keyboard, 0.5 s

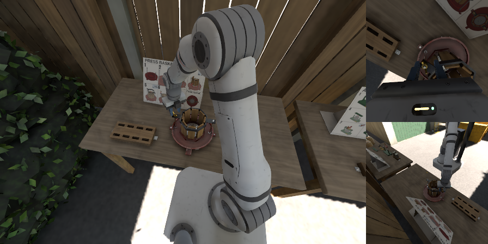R -44 614 477, 0 100 0, 86 0 51, 36. Base. Camera 784, 0 83 55, 100 0 0

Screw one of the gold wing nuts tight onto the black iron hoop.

> a1 f5 s7
